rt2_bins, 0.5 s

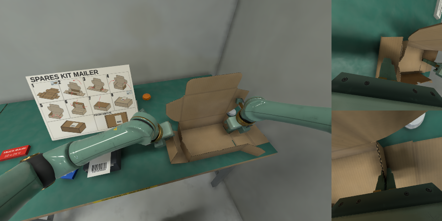R 528 -313 826, 22 5 -97, 24 -97 0, 3. L 448 -2 891, 39 -34 -86, 14 -90 42, 0. Base. Head 0 47. Camera 143 0 1381, 68 0 -73, 0 -100 0

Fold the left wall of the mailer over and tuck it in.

0 128 128 128 128 128 128 255 142 84 154 192 124 140 162 128 128 128 128 128
